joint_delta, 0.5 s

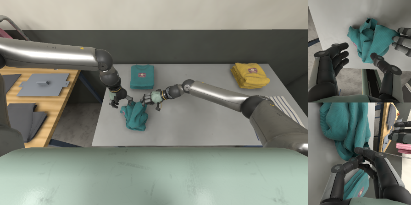R joints 51 33 -81 90 -36 7 41, 491 68 898, 1 81 -58, 0 58 81, 0, tips 0 0 140, 23 -3 142, 0 15 147, -23 -3 142. L joints 97 39 -116 115 -68 -3 -106, 452 190 957, -1 0 -100, 0 -100 0, 55, tips 0 37 145, 23 -35 146, 0 -36 146, -23 -36 147. Torso joints 839. Base. Head 0 60. Camera 122 1 1548, 49 0 -87, 0 -100 0

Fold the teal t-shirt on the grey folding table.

R500575518559483522502500t500511493i500500500m500482493r500500499 L500500500500500500500501t500500500i500500500m500500500r500500500 B500500500 E500499
